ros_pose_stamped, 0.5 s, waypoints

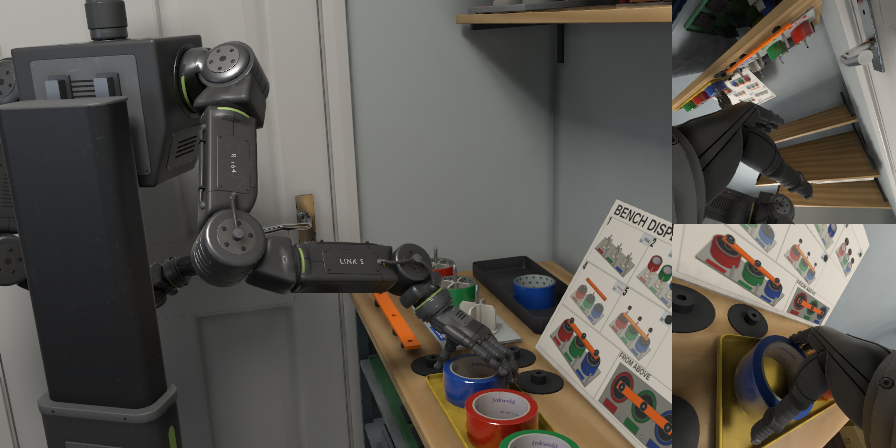R 20 -601 40, -2 -9 -100, -25 -96 9, 81, tips 13 -25 95, 18 101 98, 3 103 97, -11 103 94, -24 100 76. L 250 -72 204, 28 -39 88, -1 91 41, 81, tips 13 10 103, 18 -89 104, 3 -90 105, -11 -90 102, -24 -88 86. Base. Camera -1088 -735 607, 92 29 -27, 28 -96 -7
right_pose: {position: {x: 0.0196, y: -0.6010, z: 0.0396}, orientation: {x: 0.991, y: -0.126, z: -0.005, w: 0.044}}
right_gripper: {position: 0.0806}
right_thumb: {thumb_x: 0.0129, thumb_y: -0.0249, thumb_z: 0.0948}
right_index: {index_x: 0.0178, index_y: 0.1013, index_z: 0.0983}
right_middle: {middle_x: 0.0033, middle_y: 0.1029, middle_z: 0.0972}
right_ring: {ring_x: -0.0108, ring_y: 0.1034, ring_z: 0.0936}
right_little: {little_x: -0.0244, little_y: 0.1000, little_z: 0.0758}
left_pose: {position: {x: 0.2502, y: -0.0716, z: 0.2043}, orientation: {x: 0.208, y: 0.137, z: 0.035, w: 0.968}}
left_gripper: {position: 0.0806}
left_thumb: {thumb_x: 0.0126, thumb_y: 0.0105, thumb_z: 0.1033}
left_index: {index_x: 0.0177, index_y: -0.0891, index_z: 0.1042}
left_middle: {middle_x: 0.0033, middle_y: -0.0896, middle_z: 0.1052}
left_ring: {ring_x: -0.0105, ring_y: -0.0901, ring_z: 0.1021}
left_little: {little_x: -0.0236, little_y: -0.0879, little_z: 0.0857}
base: {forward: 0.0000, left: 0.0000, turn_left: 0.000}

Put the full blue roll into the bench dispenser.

right_pose: {position: {x: 0.0196, y: -0.6012, z: 0.0391}, orientation: {x: 0.991, y: -0.126, z: -0.005, w: 0.044}}
right_thumb: {thumb_x: 0.0129, thumb_y: -0.0180, thumb_z: 0.0988}
right_index: {index_x: 0.0178, index_y: 0.0863, index_z: 0.1056}
right_middle: {middle_x: 0.0033, middle_y: 0.0957, middle_z: 0.1016}
right_ring: {ring_x: -0.0108, ring_y: 0.0887, ring_z: 0.1020}
right_little: {little_x: -0.0239, little_y: 0.0876, little_z: 0.0862}
left_pose: {position: {x: 0.2502, y: -0.0719, z: 0.2043}, orientation: {x: 0.208, y: 0.137, z: 0.034, w: 0.968}}
left_thumb: {thumb_x: 0.0126, thumb_y: 0.0103, thumb_z: 0.1033}
base: {forward: -0.0001, left: 0.0001, turn_left: 0.000}
